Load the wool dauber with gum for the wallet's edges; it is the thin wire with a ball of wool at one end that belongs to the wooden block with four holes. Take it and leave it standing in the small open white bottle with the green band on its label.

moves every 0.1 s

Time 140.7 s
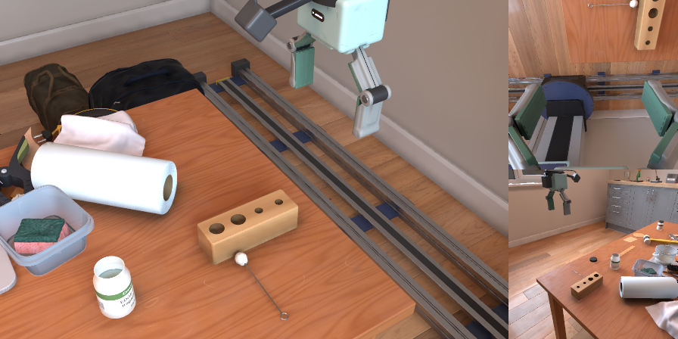C539 R519588383500600500447500585096e543539386

hold
R499506498499503501500
R499514495499507502500
R498522493498513504500
R498526492498518505500
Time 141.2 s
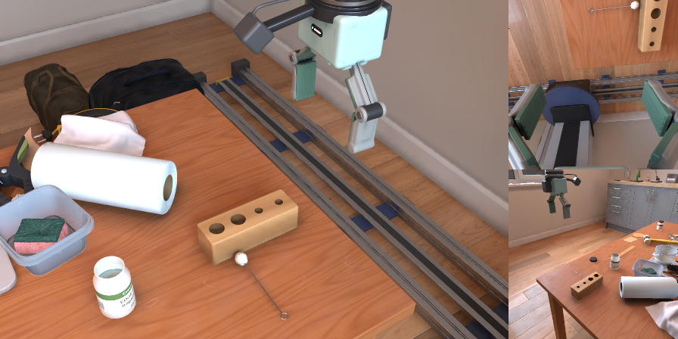C539 R519593381497600499455500589096e543542386

R497527491497521507500
R497527491497522507497
R497528491498522507500
R497527491498522507489
R497528491499522508500
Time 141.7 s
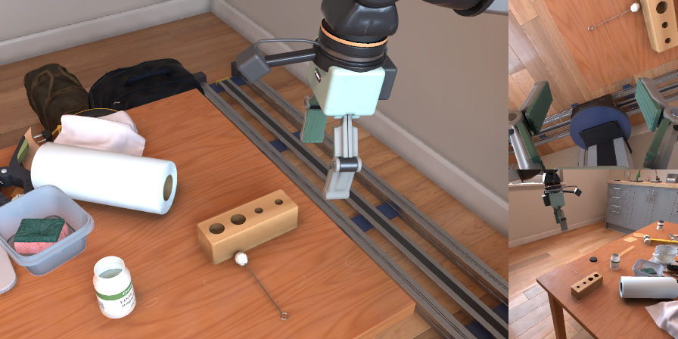C539 R517605377487599498485500599085e548552384

R497527492499522508491
R497528492500522508500
R497527492500522508491
R497527492501522508500
R497527493501523508490
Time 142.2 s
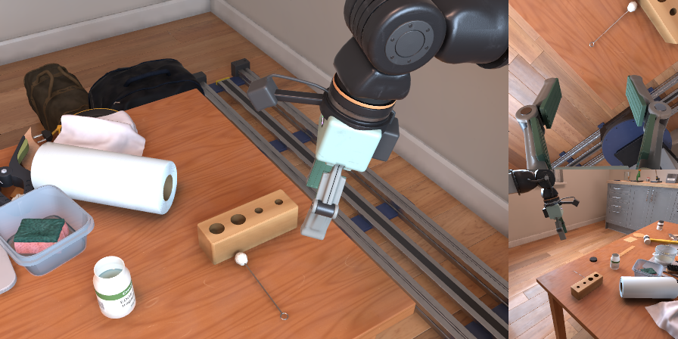C539 R516616374476597504517500599065e553562378

R497528493502523507500
R497528493502522507491
R497528493502522507500
R497527493503522507493
R497527494504522507500
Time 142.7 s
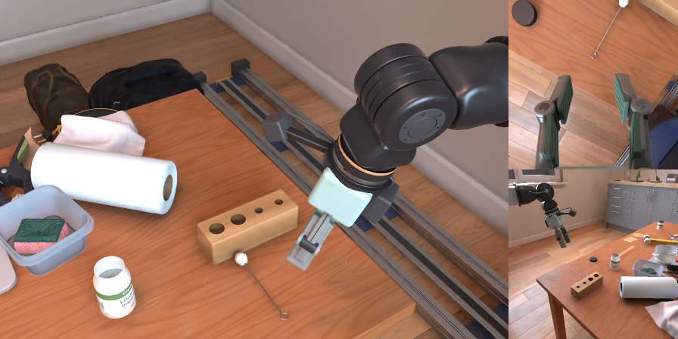C539 R515627371470594516547500588044e555574371

R497528494504522507500
R496528495504522506500
R497528495504523506500
R496527496505523505500
R497528496506523505500
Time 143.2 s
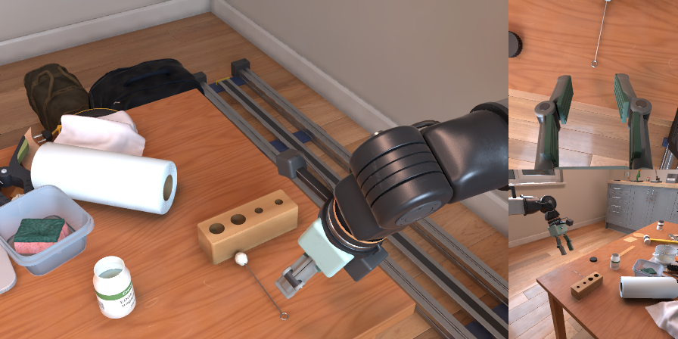C539 R513639369470590532573500568044e554585361

R496527498505520504500
R495527501504517504500
R496520502503512503500
R498512501
hold
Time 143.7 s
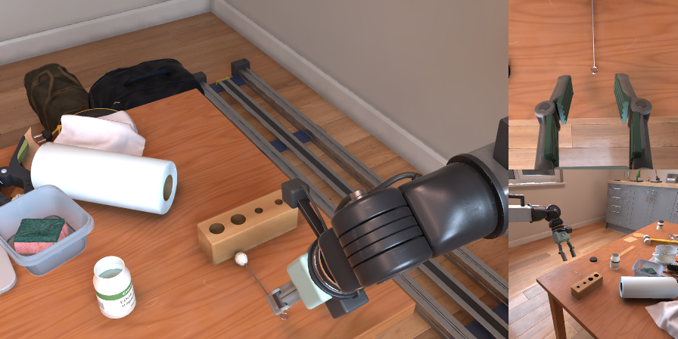C539 R512648369473586542585500553044e550595355

hold
hold
R499501501
R496506507500500499500
R492512513500500499491
R488520520
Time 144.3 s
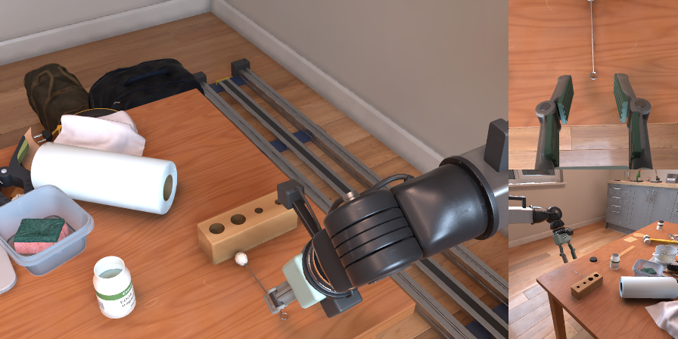C539 R510650372474587543585500553038e548597356

R485525523500500500486
R485528523
R487527521
R491521515
R494516511500500500490
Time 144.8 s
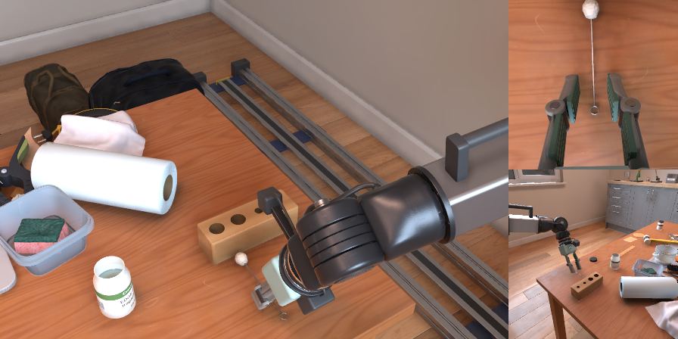C539 R505660380474587543585500553026e543605364

R497509505
R498505503
hold
hold
R500501500500500500481
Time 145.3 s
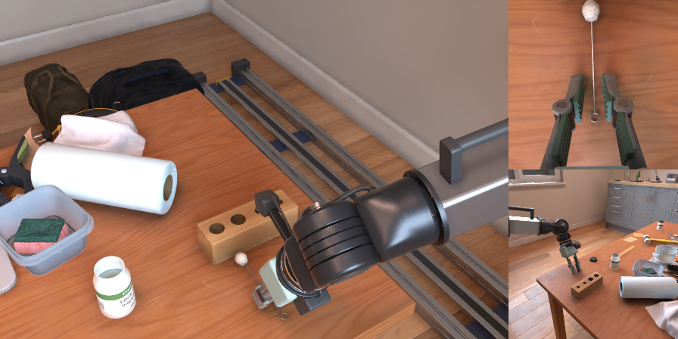C539 R504662381474587542585500553016e542607365

hold
hold
R500500500
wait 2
R500491499499500499500
R501481498497500498500
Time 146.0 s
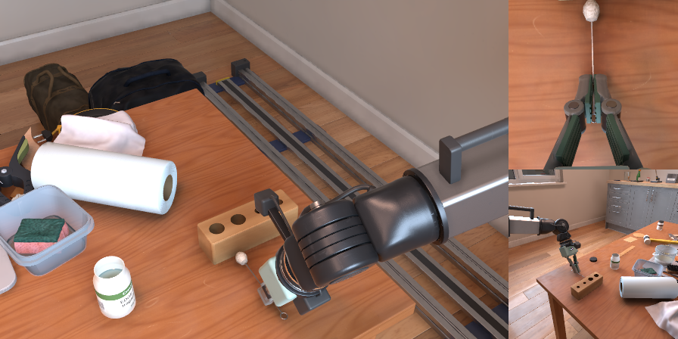C539 R504661381474587542585500553001e542607365

R501468497493501495500
R499459497488502493500
R495453496483504490500
R490450496481506489500
R484450495479507489500
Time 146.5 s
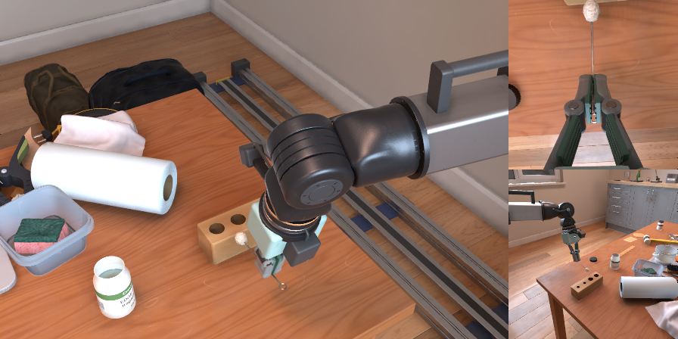C539 R503643380487596525588500548001e536589371

R479452495479507489500
R473456495479508489500
R469460496478508489500
R465466496478508490500
R462470497478508491500
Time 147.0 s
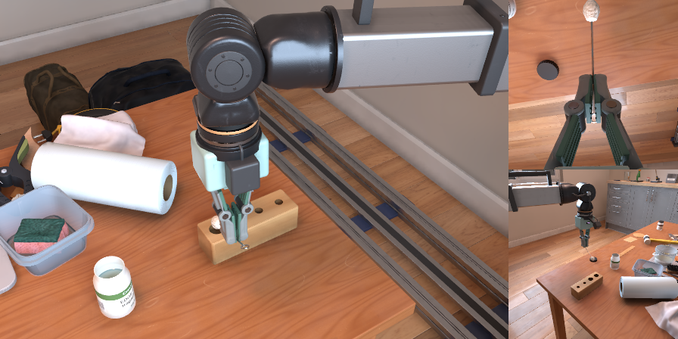C539 R491626378503600495592500538001e516572383

R460475497478508491500
R458478498477508492500
R458483499477508492500
R458487500477508493500
R459490500477507494500
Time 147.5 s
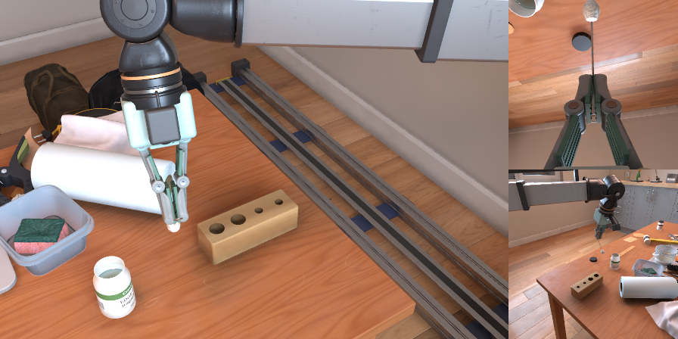C539 R474618377511592463596499528001e494567398

R459493501477508494500
R460496502476508495500
R461499502477508495500
R464503500481506496500
R470505497486505497500
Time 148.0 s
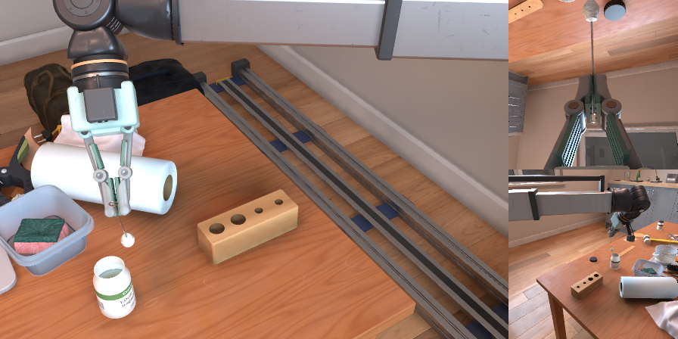C539 R458618377513575435598499518001e477574413

R480505497
R490502498
hold
hold
hold
R497506501498500500500
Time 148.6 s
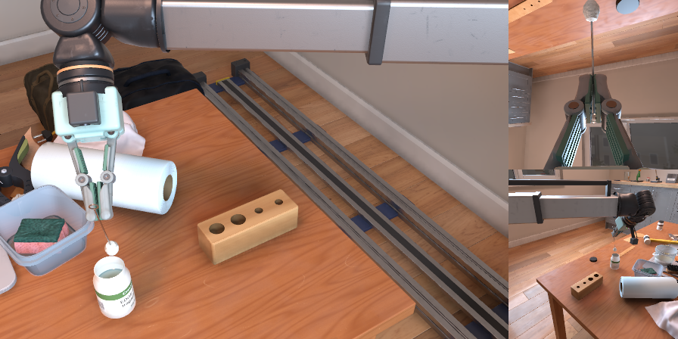C539 R454618376512572432599499516001e473577414

R493512501497500500500
R492522503494500500500
R494528505493500500500
R497534506492500499500
R498537506493500499500
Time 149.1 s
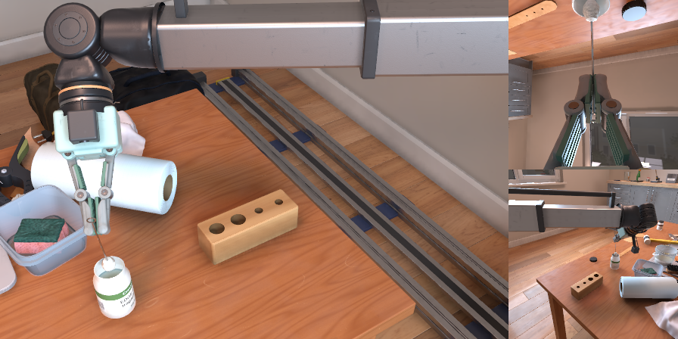C539 R452627378512567427599500516001e470588418

R499535505
R500532504
R500525503
R500520502
hold
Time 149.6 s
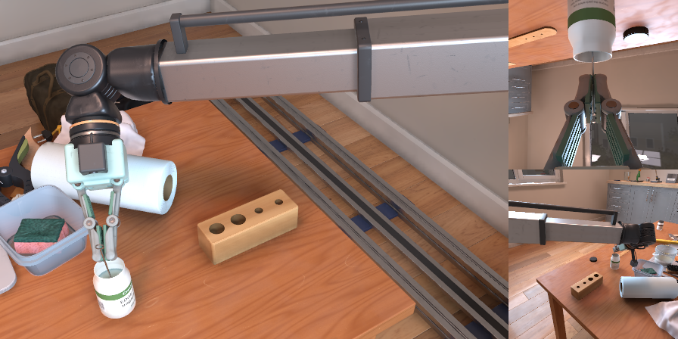C539 R452639379512564424599500516001e470600421

R500505500
hold
hold
hold
R500500500500500500520
hold
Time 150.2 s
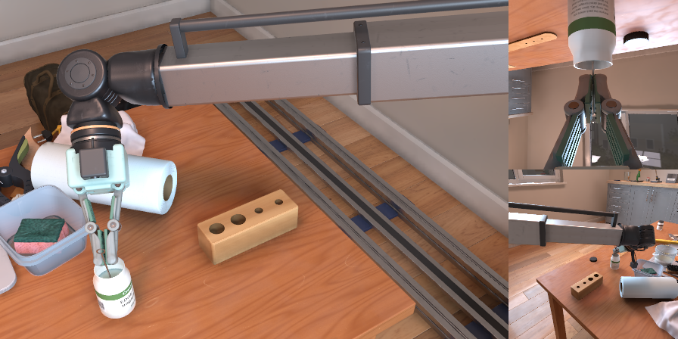C539 R452641379512564424599500516003e470601421

hold
hold
hold
hold
R500499501500500500518
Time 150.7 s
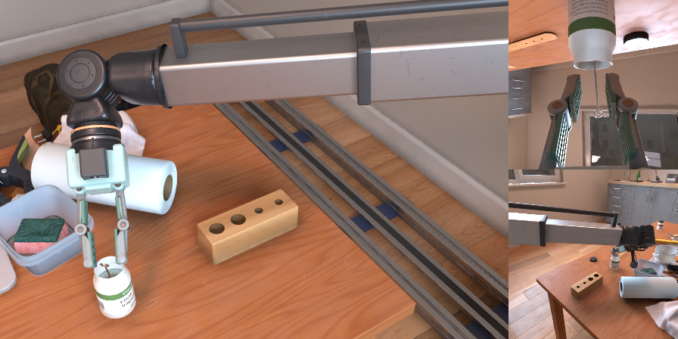C539 R452641379512564424599500516029e470601421

R499492505
R498483511500500500523
R496469520
R496459526
R495452531
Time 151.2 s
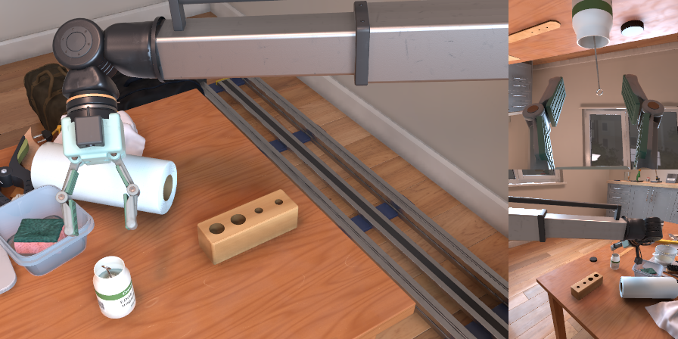C539 R451630386512564424599500516060e469594426

R495450532
R495455529
R496463523
R498477515
hold
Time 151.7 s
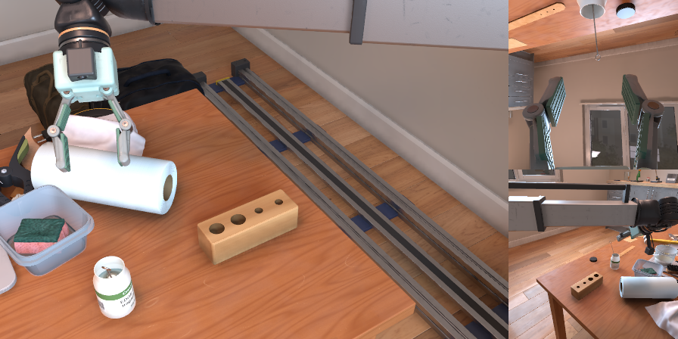C539 R449615396512564424599500516060e467579436

hold
hold
hold
hold
hold
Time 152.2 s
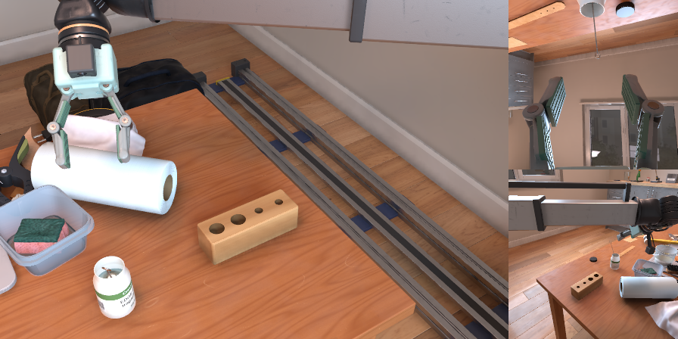C539 R449614396512564424599500516060e467578436

hold
hold
hold
hold
hold
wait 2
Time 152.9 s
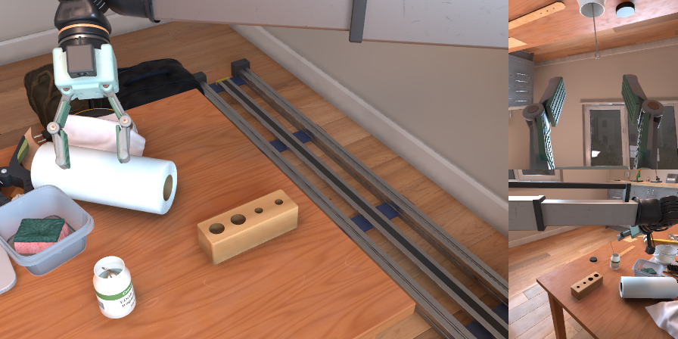C539 R449614396512564424599500516060e467578436

hold
hold
hold
hold
hold
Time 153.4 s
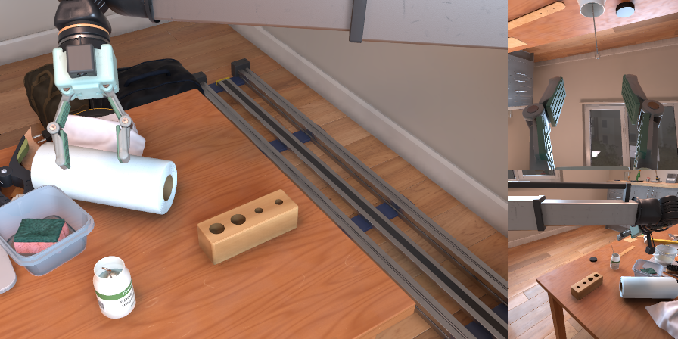C539 R449614396512564424599500516060e467578436

done
